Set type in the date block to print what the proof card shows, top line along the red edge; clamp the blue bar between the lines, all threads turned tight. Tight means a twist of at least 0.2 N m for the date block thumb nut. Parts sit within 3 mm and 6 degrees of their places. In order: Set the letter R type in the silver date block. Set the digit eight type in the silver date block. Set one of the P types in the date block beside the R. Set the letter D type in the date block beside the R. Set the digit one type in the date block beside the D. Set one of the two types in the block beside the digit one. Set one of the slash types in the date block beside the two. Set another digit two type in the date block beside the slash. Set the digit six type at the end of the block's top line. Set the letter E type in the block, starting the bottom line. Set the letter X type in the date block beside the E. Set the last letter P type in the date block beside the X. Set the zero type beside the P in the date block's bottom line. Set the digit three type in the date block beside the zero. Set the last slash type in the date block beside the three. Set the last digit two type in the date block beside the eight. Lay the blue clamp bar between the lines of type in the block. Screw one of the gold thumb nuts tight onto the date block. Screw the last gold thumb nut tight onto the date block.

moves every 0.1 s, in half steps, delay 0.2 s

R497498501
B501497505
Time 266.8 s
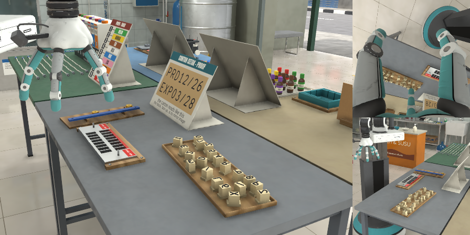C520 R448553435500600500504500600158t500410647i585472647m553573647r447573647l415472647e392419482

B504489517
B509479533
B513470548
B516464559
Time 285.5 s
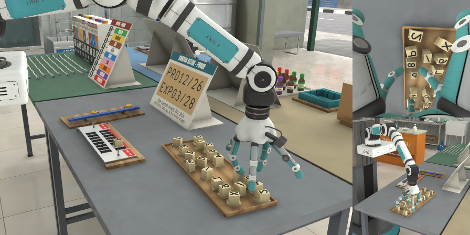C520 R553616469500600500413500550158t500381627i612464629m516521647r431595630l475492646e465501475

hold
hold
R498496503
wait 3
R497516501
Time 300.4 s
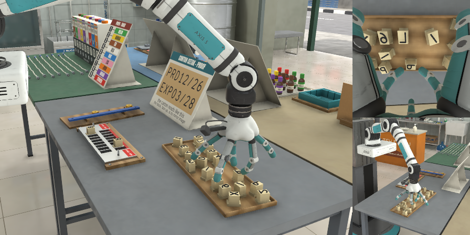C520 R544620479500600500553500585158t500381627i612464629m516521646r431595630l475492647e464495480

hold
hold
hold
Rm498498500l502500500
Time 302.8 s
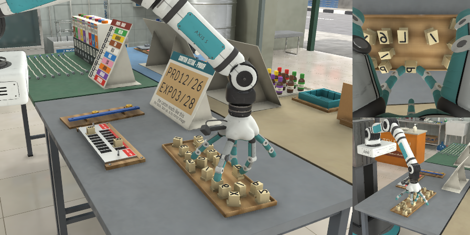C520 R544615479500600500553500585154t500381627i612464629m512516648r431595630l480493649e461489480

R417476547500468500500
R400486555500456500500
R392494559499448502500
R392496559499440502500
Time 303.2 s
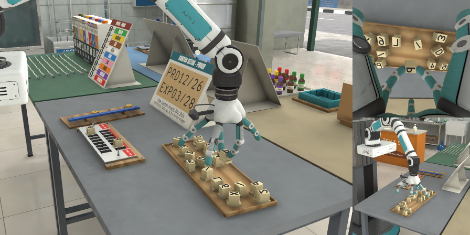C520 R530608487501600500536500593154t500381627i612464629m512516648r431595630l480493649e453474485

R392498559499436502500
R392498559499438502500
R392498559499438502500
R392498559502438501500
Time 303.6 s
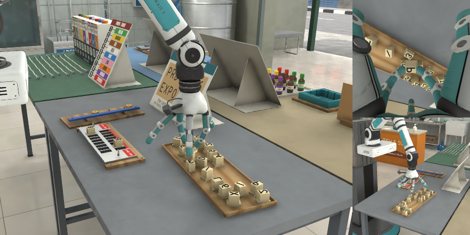C520 R506607500501600499491501600154t500381627i612464629m512516648r431595630l480493649e443463492

R390500558502438501500
R390500558500438500500
R396500557500438500500
R401502553499440502500
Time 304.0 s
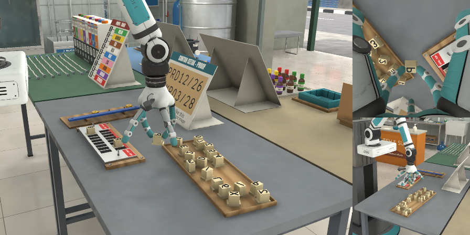C520 R483607514501600499447502585154t500381627i612464629m512516648r431595630l480493649e433455500

R416508545499448502500
R433512534502458501500
R459514521502470501500
R480512508502482501500
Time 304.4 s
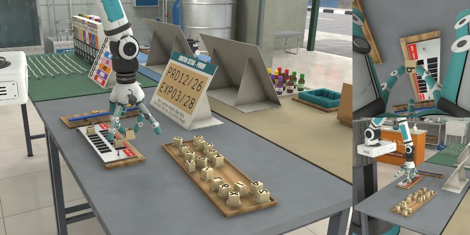C520 R463609525502600498416503555154t500381627i612464629m512516648r431595630l480493649e426453507

R492508502
hold
hold
hold
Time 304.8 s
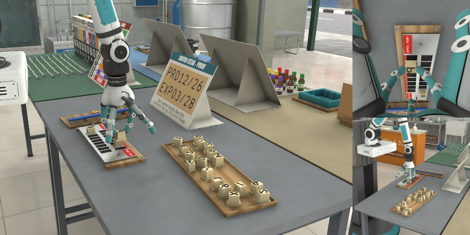C520 R459611527502600499411502545154t500381627i612464629m512516648r431595630l480493649e426454509

hold
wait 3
R501500496
hold
R499498497
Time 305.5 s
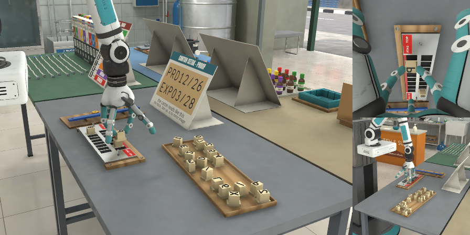C520 R459611527502600499411502545154t500381627i612464629m512516648r431595630l480493649e426454509

hold
R497500498
R497512498
R497524498
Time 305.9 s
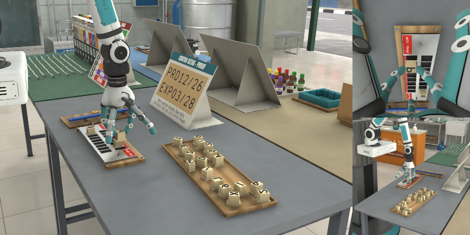C520 R459612527502600499411502545154t500381627i612464629m512516648r431595630l480493649e426454509

R499526497
R499524497
R499518497
R498514496
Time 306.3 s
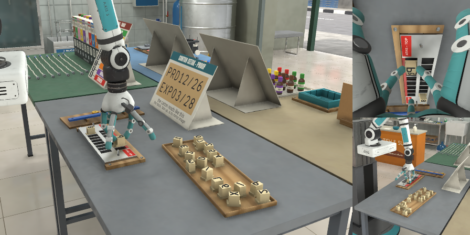C520 R459617527502600499411502545154t500381627i612464629m512516648r431595630l480493649e431458511

R499510497
R498508499
hold
hold
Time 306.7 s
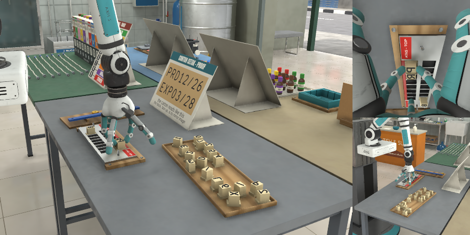C520 R459620527502600499411502545154t500381627i612464629m512516648r431595630l480493649e433460512

R499498497
hold
Rm501502500l497499500
Rl498499500
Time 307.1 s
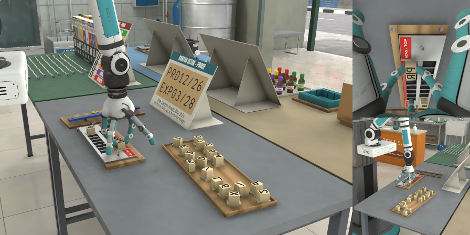C520 R459620527502600499411502545154t500381627i612464629m512516648r431595630l480493649e433460512

Rl498499500
Rm502502500
Rl499500500
Rm502502500l498500500
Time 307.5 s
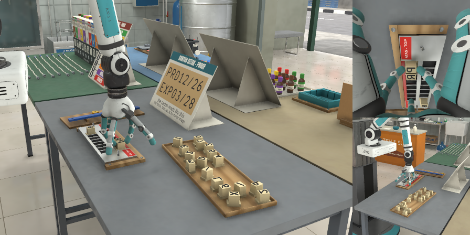C520 R459620527502600499411502545157t500381627i612464629m514519648r431595630l477492649e433460512

Rm501502500
Rm501502500l498499500
Rm501502500l498499500
Rm501502500l498499500
Rm501502500l498499500
Rm501502500l498499500
hold
R499496497m501500499l499500499
R499484497m500500499
R502472497l500500499
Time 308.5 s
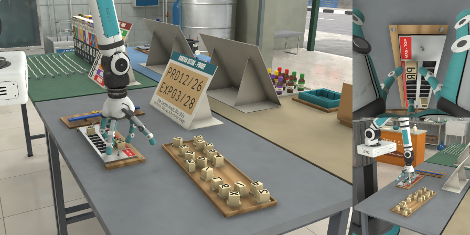C520 R459620527502600499411502545158t500381627i612464629m516522648r431595630l473491649e432460512

R521466487500506500500m499499499l501501499
R546466475500514500500l502501499
R576474462500524500500
R599484454500536500500
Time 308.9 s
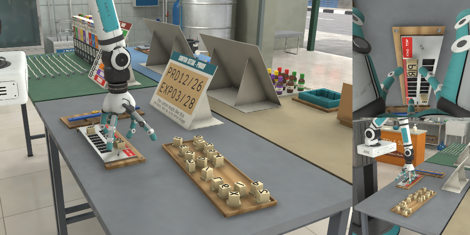C520 R464614525502600499413502549158t500381627i612464629m516522647r431595630l474492647e430456508

R610492449500544500500
R613496448500546500500
R611498447500546500500
R609498446500546500500
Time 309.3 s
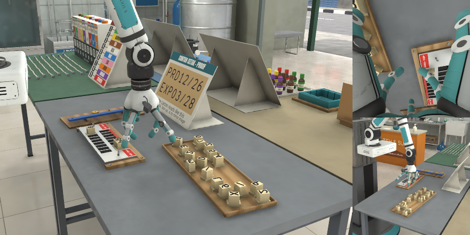C520 R484612516501600499429501570158t500381627i612464629m515521647r431595630l475492647e439460500

R608500448500546500500
R603504452501546498500
R586508459501544498500
R566512467501540498500
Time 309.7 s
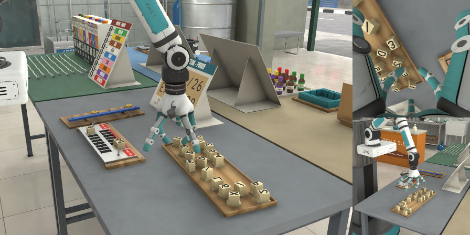C520 R508612505500600499458500591158t500381627i612464629m515521647r431595630l475492647e449469493

R540514481500528500500
R520514489500516500500
R507508497499508497500
hold
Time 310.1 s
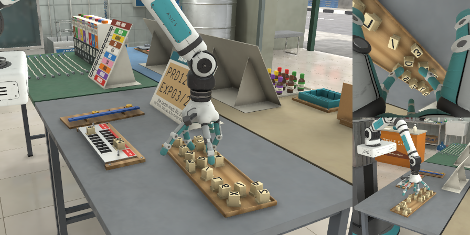C520 R521615499499600500482500598158t500381627i612464629m515521647r431595630l475492647e454476490

hold
hold
R498498499
hold
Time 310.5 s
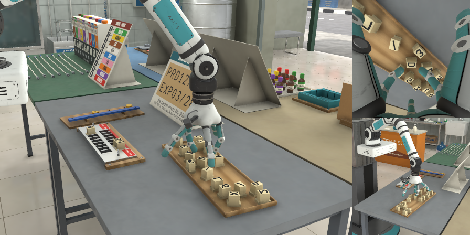C520 R521616499500600500485500599158t500381627i612464629m515521647r431595630l475492647e454477490

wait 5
R497514498
R495530497
R495530497
R497520498
R498510499
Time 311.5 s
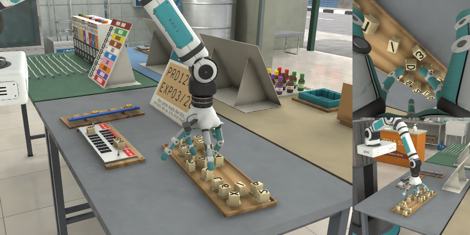C520 R521620499500600500484500599158t500381627i612464629m515521647r431595630l475492647e456479490

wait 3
Rm499498500l502501500
hold
Rm499498500l502501500
Rm498498500l502501500
Rl502500500
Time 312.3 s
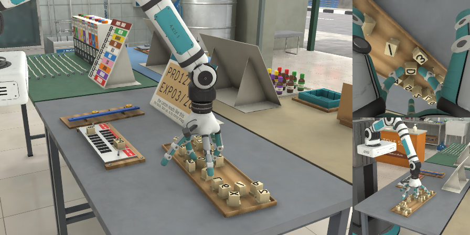C520 R521622499500600500485500599157t500381627i612464629m514519647r431595630l477493647e456480490

Rm498498500l502500500
Rm499498500l502500500
Rm499498500l502501500
Rm499498500l502501500
Rm499498500l502501500
Rm498498500l502501500
Rl502501500
hold
Rl502501500
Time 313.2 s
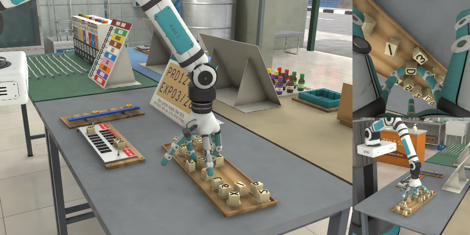C520 R521622499500600500485500599155t500381627i612464629m512516647r431595630l480493648e456480490

R498496499m498498500
R498486499
R498472499
R498454499
R493442503
R475448512500496500500
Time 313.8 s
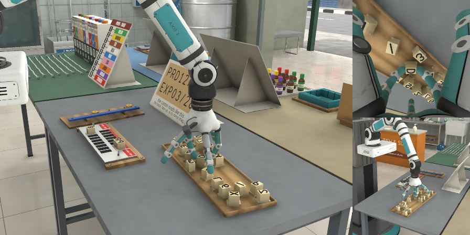C520 R521618499500600500485500599155t500381627i612464629m512516648r431595630l479493648e454477490

R452462525499488502500
R427476540500478500500
R409486552500470500500
R399494557500464500500
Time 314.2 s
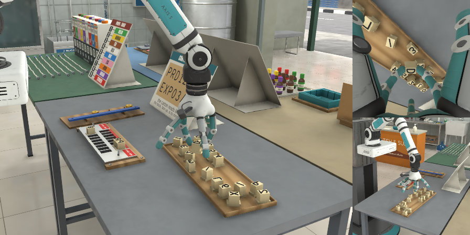C520 R514608503500600500478500598154t500381627i612464629m512516648r431595630l479493649e447467493

R397496558499460502500
R396498557499458502500
R397498556500458500500
R397498556500460500500
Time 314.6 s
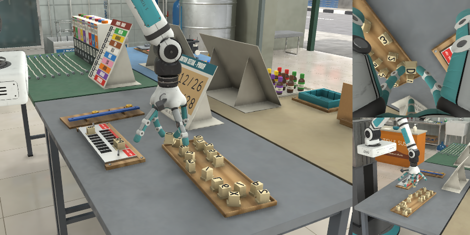C520 R492607515501600499452501588154t500381627i612464629m512516648r431595630l479493649e437459500

R399500557500460500500
R402502555500458500500
R409504549500460500500
R424506540502464501500
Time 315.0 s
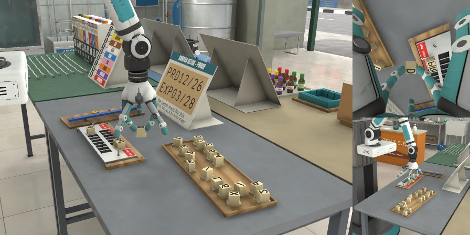C520 R470608528502600498427503568154t500381627i612464629m512516648r431595630l479493649e427454508

R440510532502468501500
R463514519502478501500
R480514508502488501500
hold
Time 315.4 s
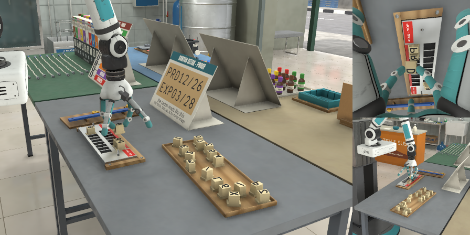C520 R454610537503600499412503547154t500381627i612464629m512516648r431595630l479493649e422453514

R498502499500498500500
hold
hold
hold
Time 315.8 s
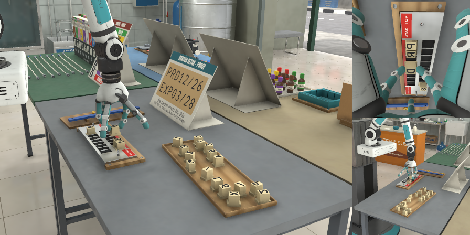C520 R453612537502600499410503544154t500381627i612464629m512516648r431595630l479493649e423454515

hold
hold
R501498496
hold
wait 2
